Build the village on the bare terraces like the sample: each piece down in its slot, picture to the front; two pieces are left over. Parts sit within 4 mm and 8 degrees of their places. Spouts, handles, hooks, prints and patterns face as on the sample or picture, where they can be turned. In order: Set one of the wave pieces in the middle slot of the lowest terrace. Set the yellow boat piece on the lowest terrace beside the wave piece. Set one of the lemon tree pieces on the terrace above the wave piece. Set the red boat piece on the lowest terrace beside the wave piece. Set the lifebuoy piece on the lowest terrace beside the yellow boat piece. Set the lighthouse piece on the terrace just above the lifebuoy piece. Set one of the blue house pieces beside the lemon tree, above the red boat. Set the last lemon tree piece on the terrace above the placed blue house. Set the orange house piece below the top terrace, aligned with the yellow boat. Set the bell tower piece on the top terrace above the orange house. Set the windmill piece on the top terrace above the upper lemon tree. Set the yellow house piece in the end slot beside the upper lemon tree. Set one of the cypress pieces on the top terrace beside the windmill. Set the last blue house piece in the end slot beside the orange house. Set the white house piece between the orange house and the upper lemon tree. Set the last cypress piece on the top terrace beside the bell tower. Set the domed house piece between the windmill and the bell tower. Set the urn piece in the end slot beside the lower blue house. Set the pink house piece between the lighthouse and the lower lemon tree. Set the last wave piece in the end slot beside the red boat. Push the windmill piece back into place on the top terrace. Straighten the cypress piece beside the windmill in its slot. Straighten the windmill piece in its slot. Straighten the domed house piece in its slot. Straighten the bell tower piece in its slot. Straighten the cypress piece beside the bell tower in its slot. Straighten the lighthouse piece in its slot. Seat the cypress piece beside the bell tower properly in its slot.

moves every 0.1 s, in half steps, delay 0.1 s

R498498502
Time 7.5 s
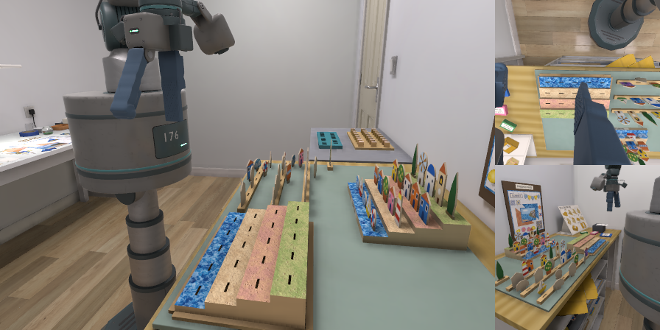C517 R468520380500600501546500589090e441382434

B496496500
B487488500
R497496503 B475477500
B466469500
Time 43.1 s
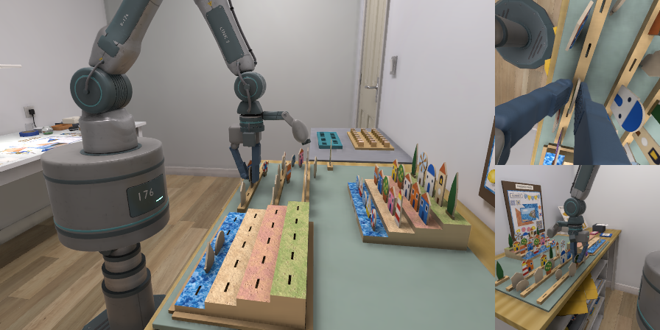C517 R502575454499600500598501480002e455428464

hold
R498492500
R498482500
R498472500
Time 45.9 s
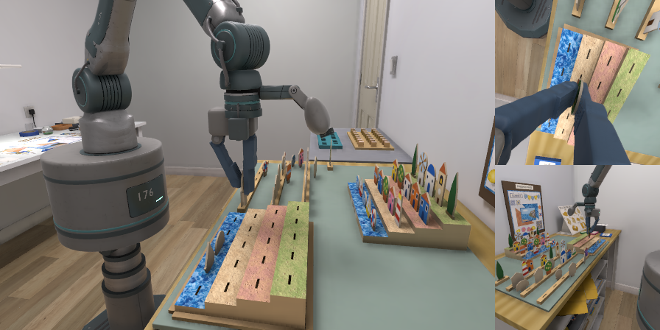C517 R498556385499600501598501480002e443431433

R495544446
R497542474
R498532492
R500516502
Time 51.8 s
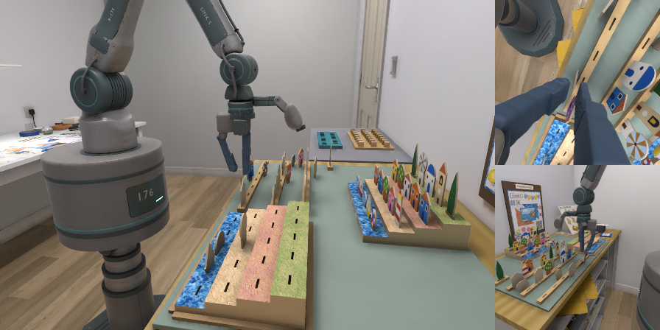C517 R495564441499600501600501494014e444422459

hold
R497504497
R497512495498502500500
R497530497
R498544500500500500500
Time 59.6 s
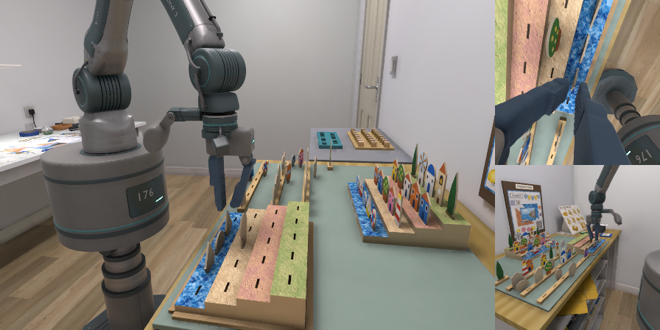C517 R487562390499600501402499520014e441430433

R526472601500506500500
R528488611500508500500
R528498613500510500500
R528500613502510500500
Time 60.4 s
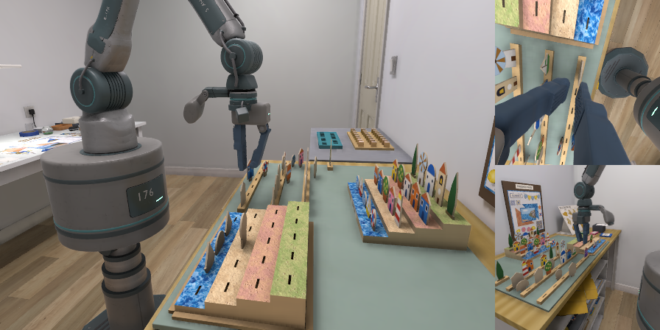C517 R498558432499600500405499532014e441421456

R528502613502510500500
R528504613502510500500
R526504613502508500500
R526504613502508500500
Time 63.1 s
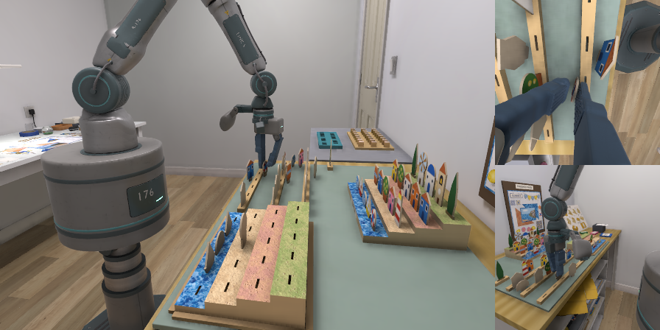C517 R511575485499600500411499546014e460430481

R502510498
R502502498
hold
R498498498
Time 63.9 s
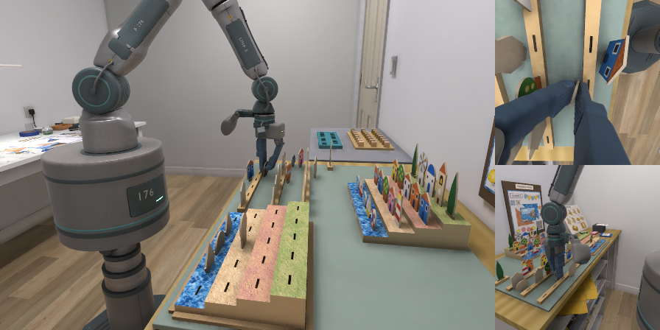C517 R512578485499600500411499546002e462433481

R498496500
R498488500
R498478500
R496466499
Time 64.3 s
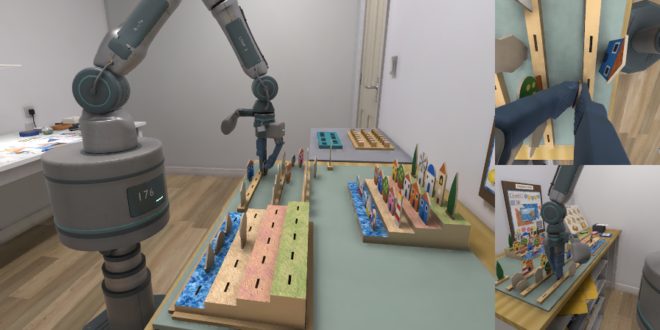C517 R512577485499600500411499546002e462432481

R496462499
R498474498
hold
R500498500
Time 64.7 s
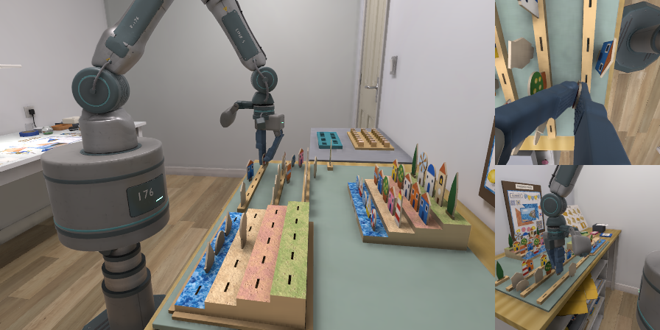C517 R512571485499600500411499546002e458429481

hold
hold
hold
R494478493500506500500
R492458481500512500500
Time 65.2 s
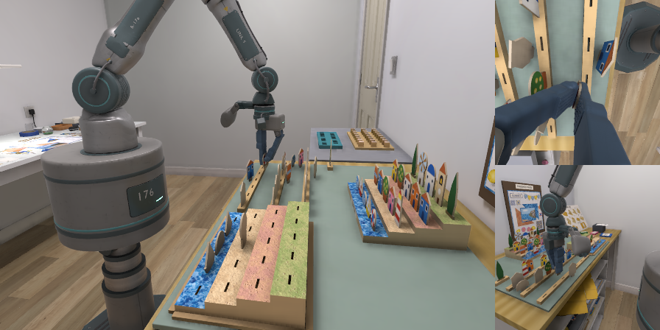C517 R512571485499600500411499546002e458429481

R485444450500526500500
R479448421500538500500
R474460397500548500500
R472474387498552500500
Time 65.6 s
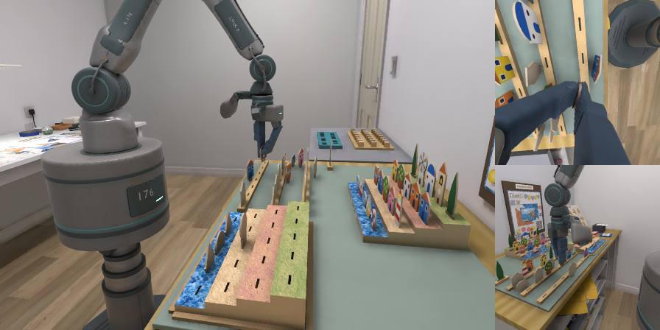C517 R510562476499600501420499560002e451424476

R471482383498558500500
R471486383498562500500
R469488384498564500500
R469488384498566500500
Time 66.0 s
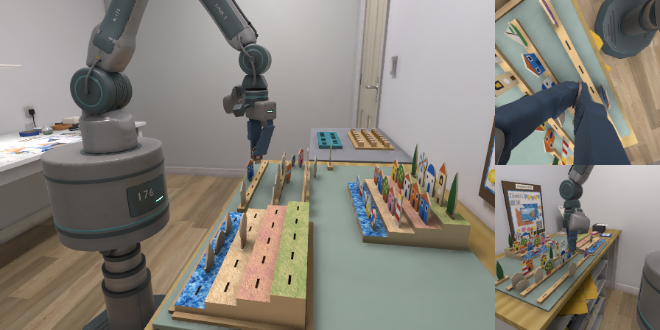C517 R505558453499600501450499587002e445421466

R471488382496570501500
R471488382497572503500
R471488383498574502500
R471488383498574500500
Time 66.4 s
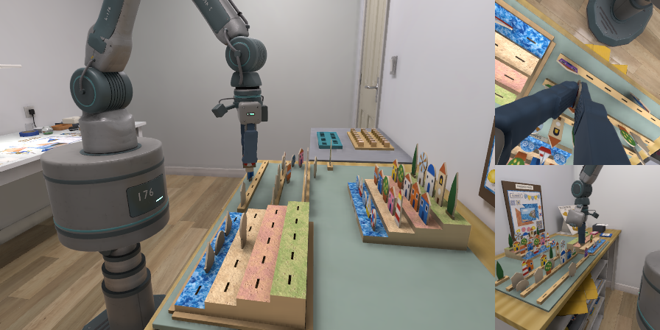C517 R499556429499600501497499600002e442421455

R471488383498574500500
R471488383498574500500
R471488383498574500500
R471488383496574501500
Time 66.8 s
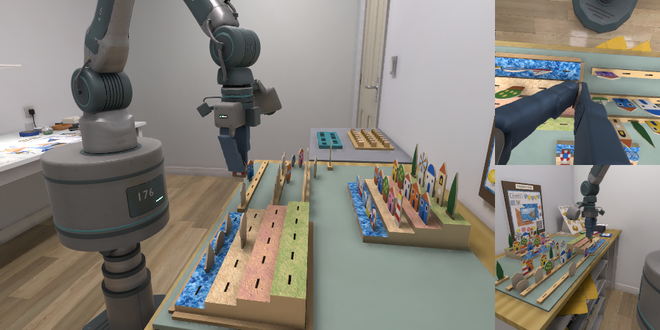C517 R494554406499600502547499588002e439423445

R472488385496572501500
R472488385496570501500
R472488385498568500500
R472490385498564500500
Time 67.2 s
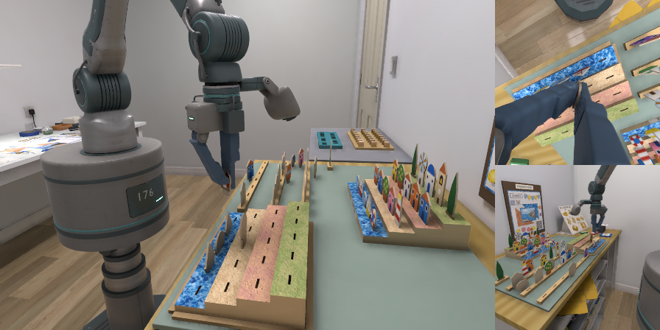C517 R488552382499600501585500553002e437427434

R472498387498562500500
R472510389498558500500
R477536401498554500500
R481560418496548501500
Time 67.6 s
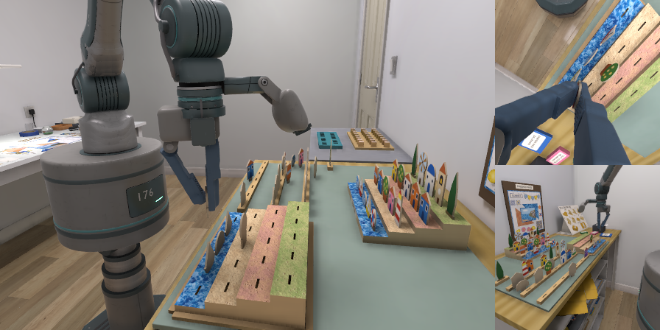C517 R483551361499600502599500516002e436435421

R487578448496540501500
R494578473496530501500
R498562492498516498500
R500542500
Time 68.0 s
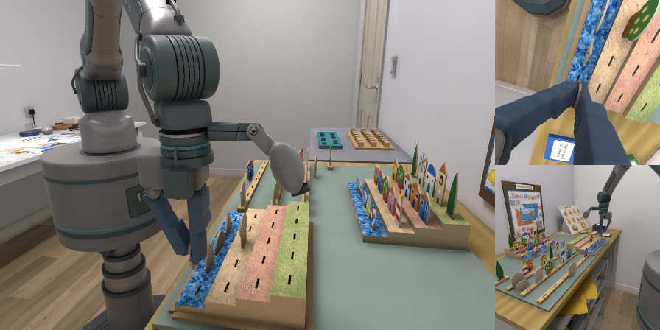C517 R480566346499600501598502482002e439446410

R499520504
hold
hold
hold
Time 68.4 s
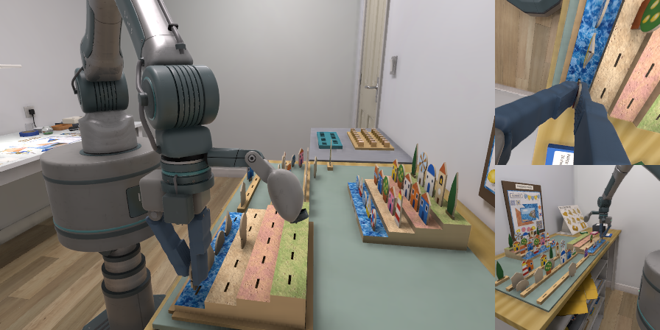C517 R480572345500600501598501479002e440448408

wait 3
R501496504
hold
hold
R499498504
hold
hold
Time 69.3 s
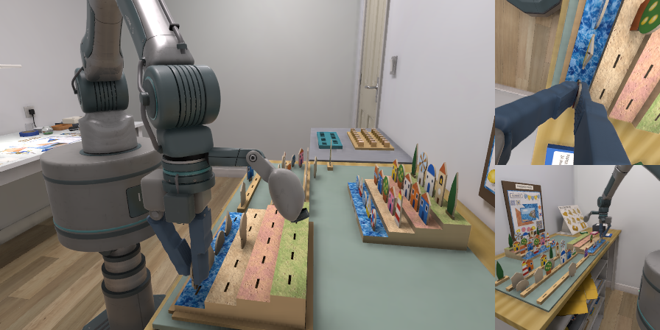C517 R480572346500600501598501480002e440448408

R498502502
R498508502
R498514502
R500516502
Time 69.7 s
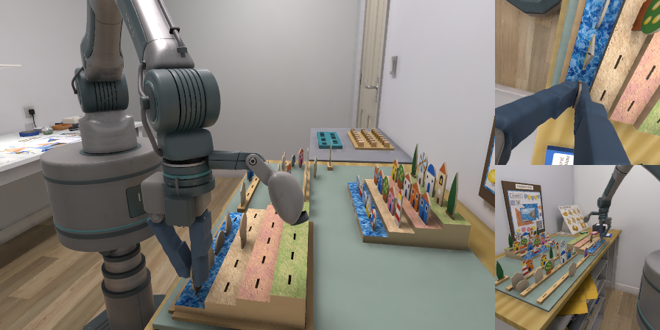C517 R480573346500600501598501480002e440449408

R500516502
R499510504
hold
R498498502
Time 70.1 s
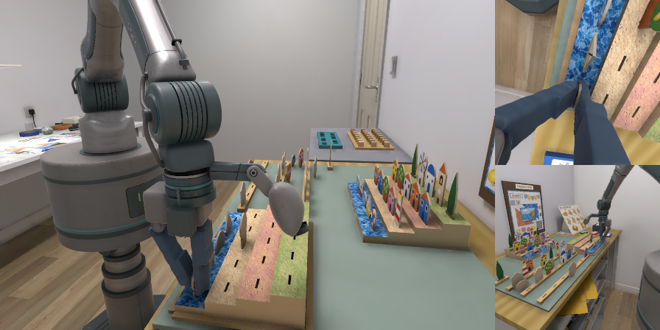C517 R480577346500600501598501480002e441451407

hold
hold
R498498502500500500510
R498498502500500500508
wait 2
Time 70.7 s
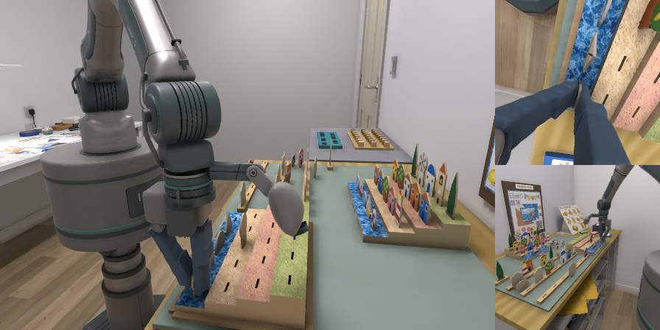C517 R480577346500600501598500480008e441451407

hold
hold
R502490502
R506476501
R506452501
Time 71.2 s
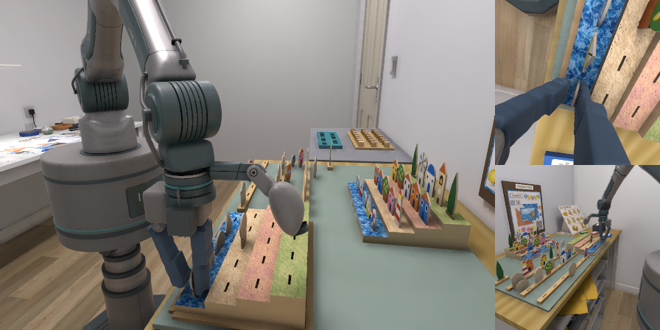C517 R481576346500600501598501480014e441451407

R504428501
R507412515
R517412539
R531428569
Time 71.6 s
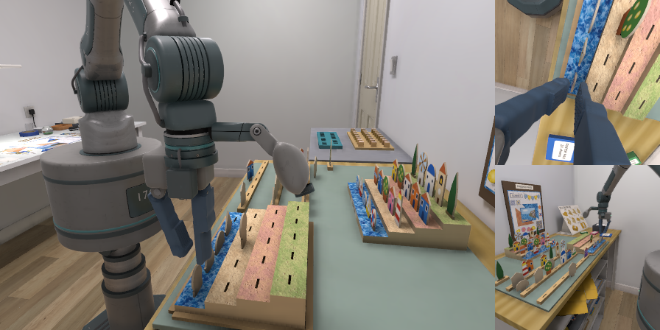C517 R482562347500600501598500479014e439445411

R542452591
R546474603
R550488608
R550494608
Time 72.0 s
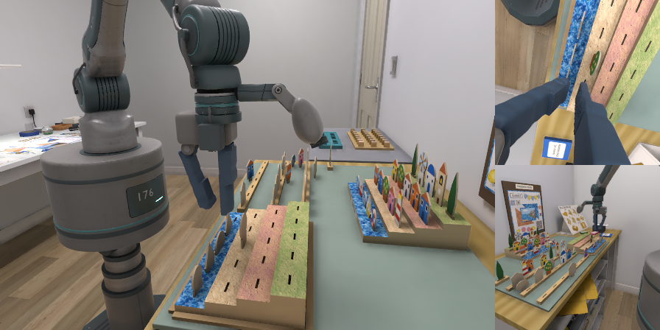C517 R490553365499600500598501480014e440435423

R550496610
R550494610
R550494610
R550496608
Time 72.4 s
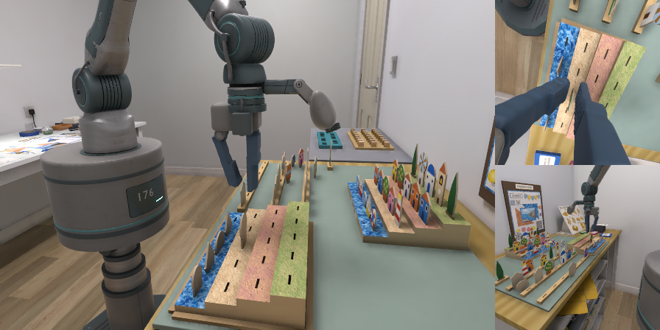C517 R499553384499600500598501479014e443430434

R550496608
R550496608
R548496608
R550494608
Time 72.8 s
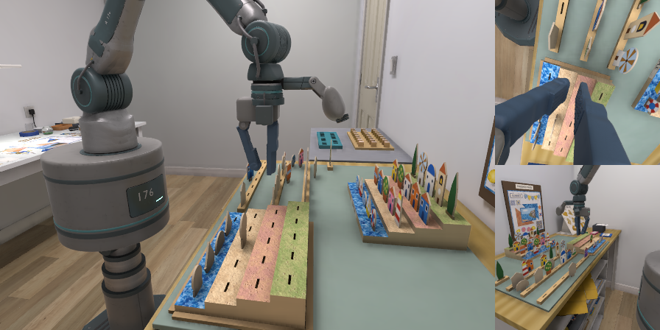C517 R511553409499600500598501479014e447428445

R550494608
R550494608
R548496608
R548496608
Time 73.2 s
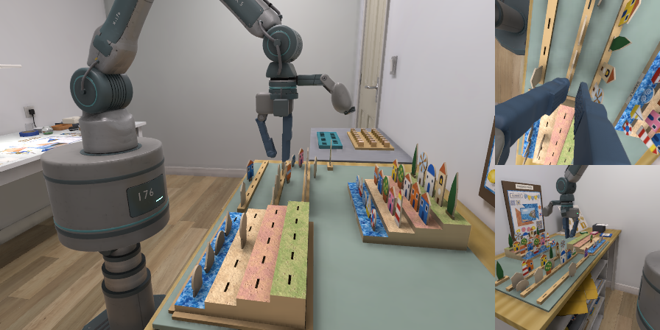C517 R521552431499600500598501479014e452427455

R547496607
R549494606
R549496606
R549496606
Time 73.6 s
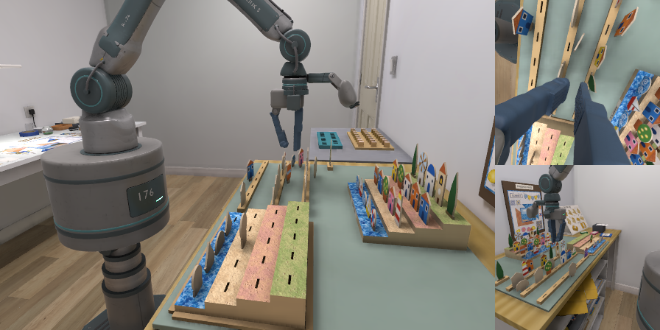C517 R531551453499600499598501479014e456429465

R547496607
R547496607
R547500605
R543506597
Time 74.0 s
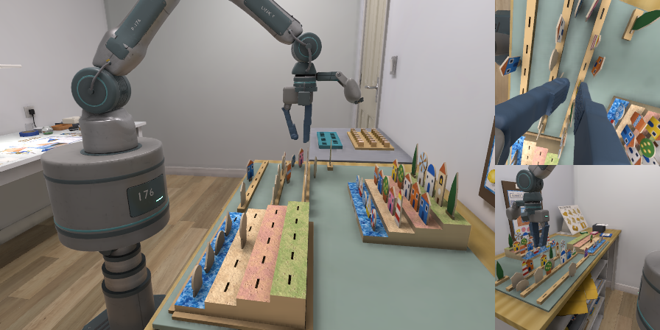C517 R541551475499600499598501479014e462433475

R536514584
R525520560
R513526532
R504520511
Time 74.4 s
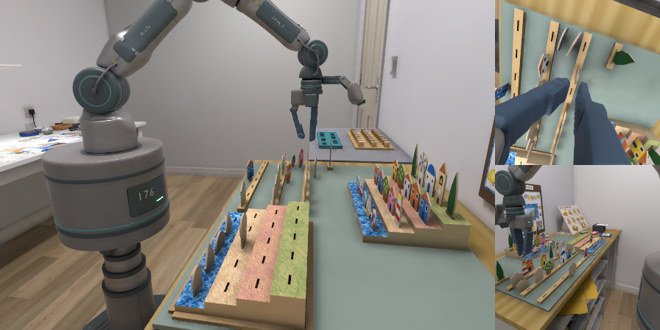C517 R548555490499600499598501480014e468439483

hold
R498498498
hold
hold
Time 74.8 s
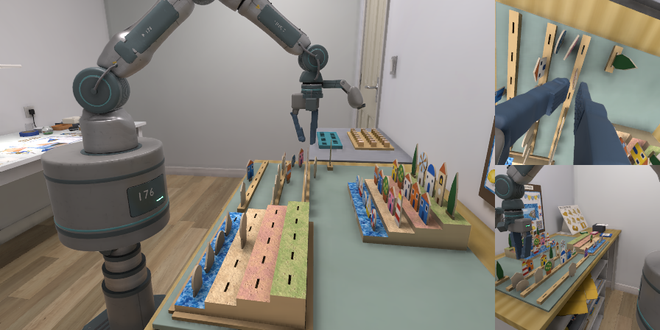C517 R549557491499600500598501480014e470440484

hold
hold
R495496497
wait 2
R498498498
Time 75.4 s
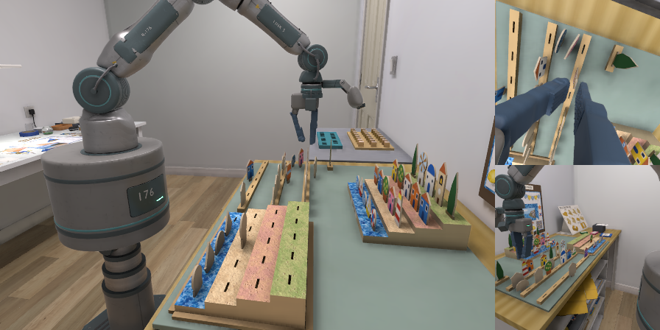C517 R548557491499600500598501480014e470440483

hold
R498500498
R498508498
R498520498
R498534498
R498544500
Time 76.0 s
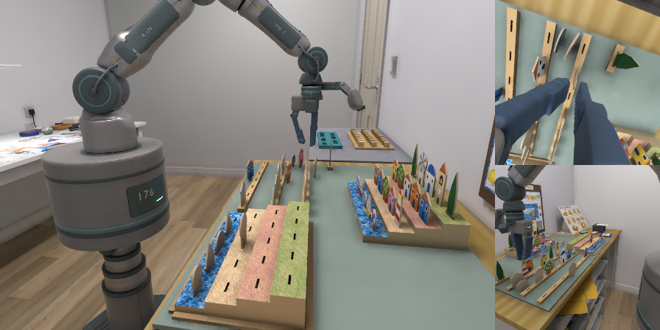C517 R549559490499600500598501480014e471441483

R496548501
R494542501
R492528500
R492514500
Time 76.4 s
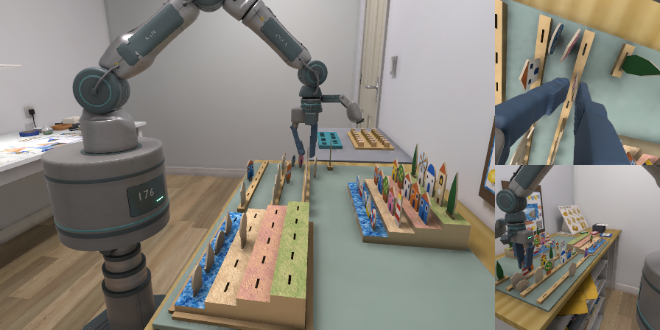C517 R548569491499600500598501480014e474445484

hold
hold
hold
R498498498500500500486
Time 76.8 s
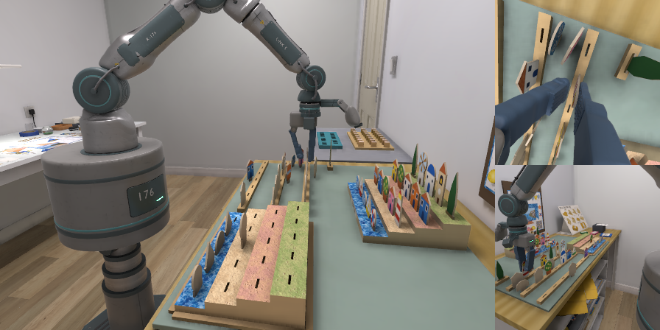C517 R548571491499600500598501480014e475446484

hold
hold
R498496500
R498490500
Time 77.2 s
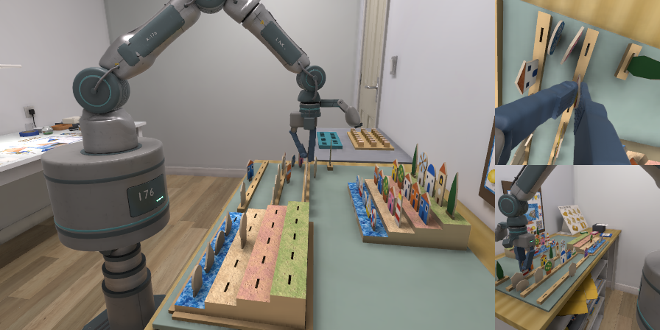C517 R548571490499600500598501480002e475446484

R498482500
R498472498
R498464498
R498466498
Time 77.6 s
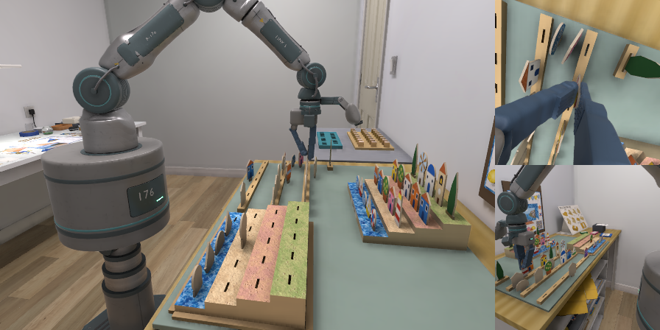C517 R548569491499600500598501480002e474445484

hold
hold
R498498500
hold
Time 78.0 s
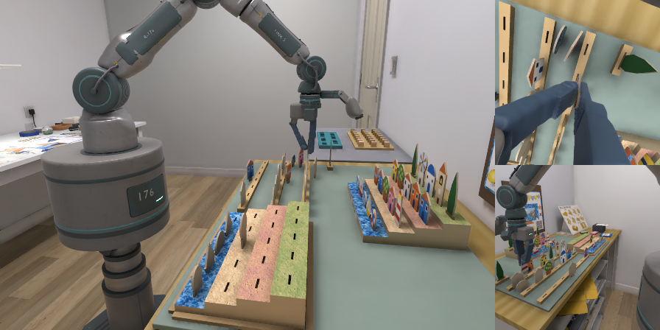C517 R548565491499600500598501480002e472443484

R495486497
R494468489
R487452468
R475448438
